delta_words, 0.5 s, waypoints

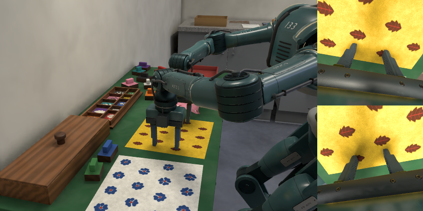R 73 475 980, 0 100 0, -96 0 27, 59. L 23 476 806, 1 100 0, 96 -1 -28, 60. Base. Camera 490, 0 40 92, 100 0 0

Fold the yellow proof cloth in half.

R down 4 tipaway 0 close 3 L down 4 tipaway 0 close 4 B500500500
